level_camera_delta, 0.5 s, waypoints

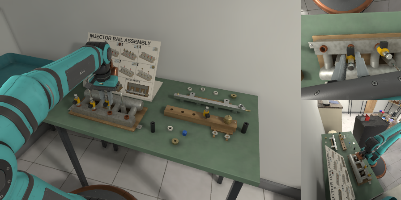R -201 557 696, 0 100 -1, -98 0 17, 21. Camera 671, -2 62 78, 100 3 0

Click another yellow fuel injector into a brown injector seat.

R500510500500500500479
